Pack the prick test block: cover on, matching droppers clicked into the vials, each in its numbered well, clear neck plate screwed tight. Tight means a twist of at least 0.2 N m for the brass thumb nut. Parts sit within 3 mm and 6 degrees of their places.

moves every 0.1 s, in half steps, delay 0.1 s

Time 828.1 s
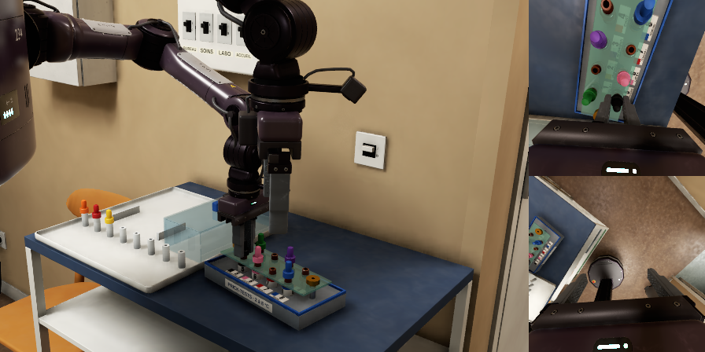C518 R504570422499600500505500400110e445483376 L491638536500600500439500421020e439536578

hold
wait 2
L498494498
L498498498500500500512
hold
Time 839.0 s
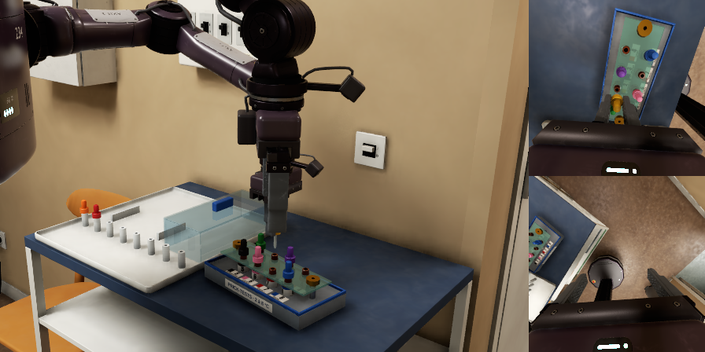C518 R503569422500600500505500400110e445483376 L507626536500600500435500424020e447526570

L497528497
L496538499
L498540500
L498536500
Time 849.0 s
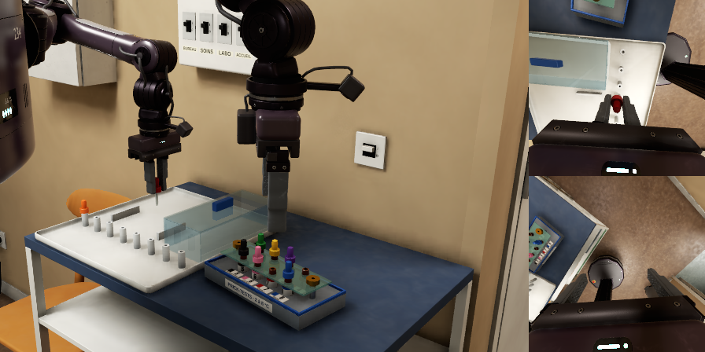C518 R503569423500600500505500400110e445483376 L449614561500600500436500423020e388528598

L582488435e619506490
L580490435e618498480
L582492435e618490470
Re503500505 L582494435e612478459
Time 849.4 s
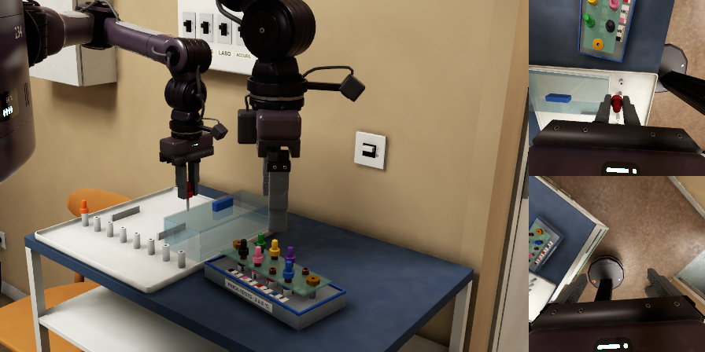C518 R503569422500600500505500400110e445483376 L465613549500600500436500424020e414528594

L582496435e606468450
L582500437e600460441
L582504437498502500500e595454430
L582510437e591470420
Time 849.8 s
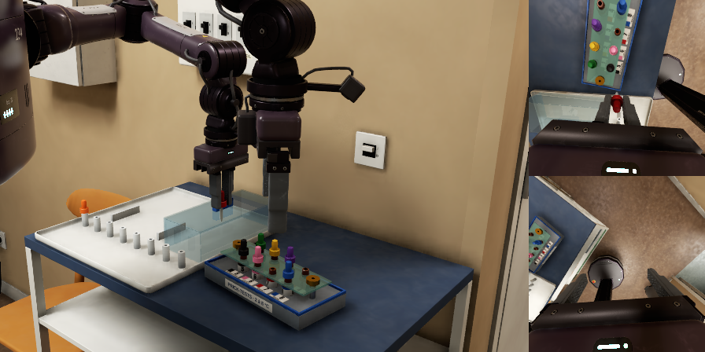C518 R503569422500600500505500400110e445483376 L484613535500600500435500424020e436519581

L579518439e579492421
L568530446502500498500
L555536455
L538534469
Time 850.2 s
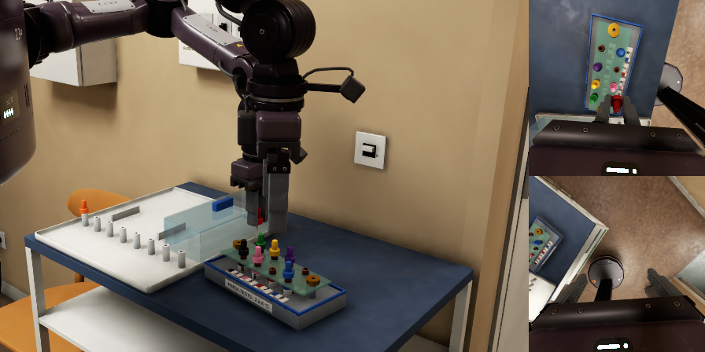C518 R503569422500600500505500400110e445483376 L503619522499600501435500424020e451520565

L519530483
L507524494
L502516498
L498512500
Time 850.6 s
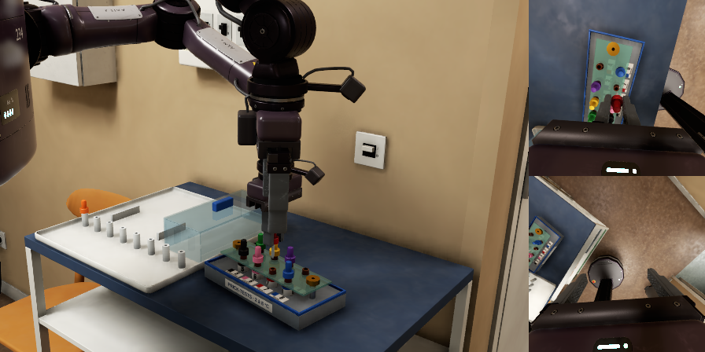C518 R503569422500600500505500400110e445483376 L506625519500600500435500424020e453524561

L498508500
hold
hold
hold
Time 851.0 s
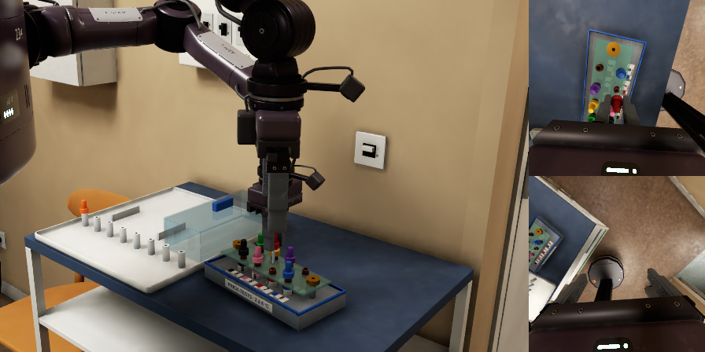C518 R503569422500600500505500400110e445483376 L506626519500600500435500424020e454524561

hold
L496498501
L496506501
L496520501
L496534501
L496540501
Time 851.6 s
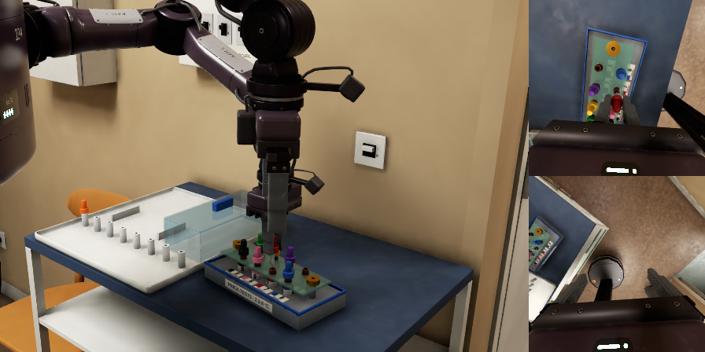C518 R503569422500600500505500400110e445483376 L506631519500600500435500424020e454527560

L496538501
L496532501
L496526501
L498520500
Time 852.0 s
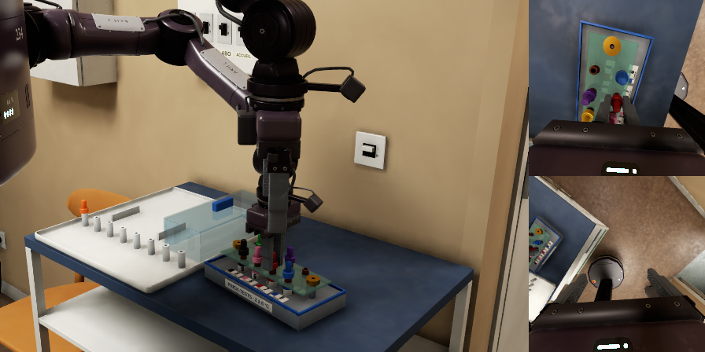C518 R503569422500600500505500400110e445483376 L506638519500600500435500424020e455531559

L496518501
hold
L496512501
L496504501e505496493
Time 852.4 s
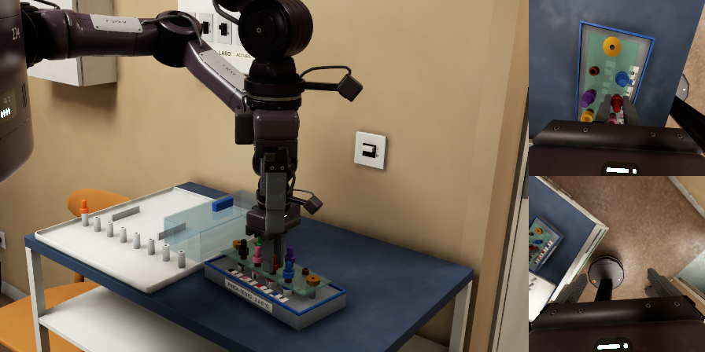C518 R503569422500600500505500400110e445483376 L506638519500600501435501424020e455531559

L496498501
L496492501
L496490501
hold
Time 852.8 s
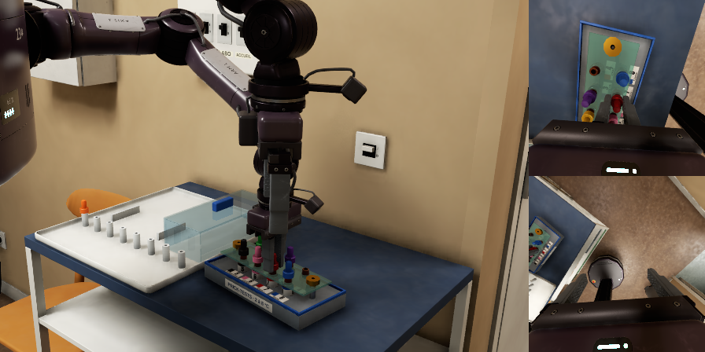C518 R503570422500600500505500400110e445483376 L506638519500600500435500424020e455530559

hold
hold
L496496499
L496498499500500500512
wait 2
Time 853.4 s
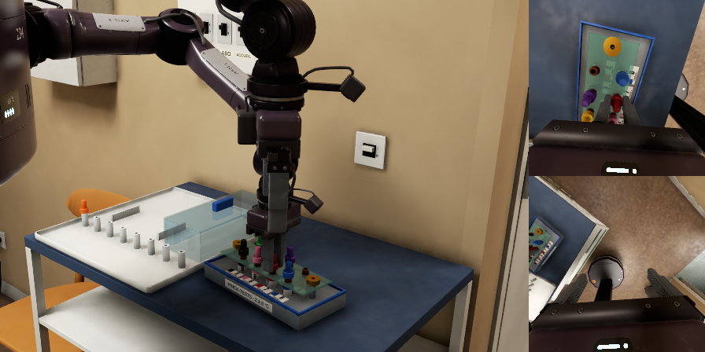C518 R503569422500600500505500400110e445483376 L506638519500600500435500424020e455530559

hold
hold
hold
L496500501
hold
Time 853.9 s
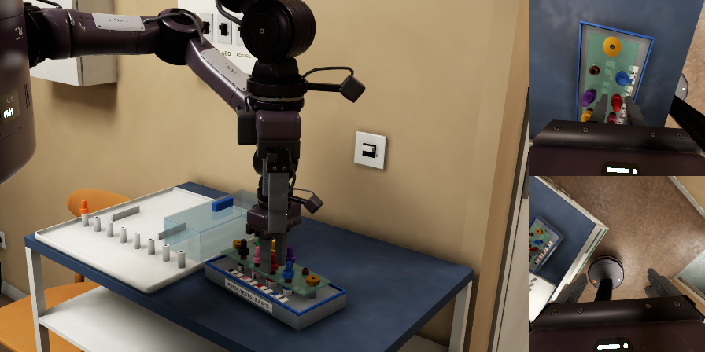C518 R503569422500600500505500400110e445483376 L506638519500600500435500424032e455530559

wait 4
L497498503
hold
L498498502
hold
hold
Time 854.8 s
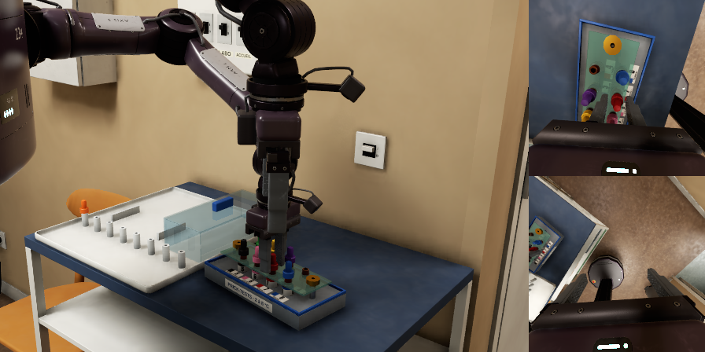C518 R503569422500600500505500400110e445483376 L506638520500600500435500424032e455530559

L498480498
L496460501
L491450506
L482452510
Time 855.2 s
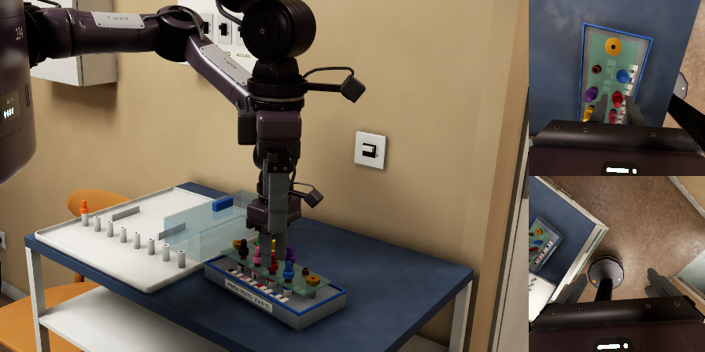C518 R503569422500600500505500400110e445483376 L505632520500600500435500424032e453526562

L457460528
L435468547
L421478561e443484568
L414486564e432488571
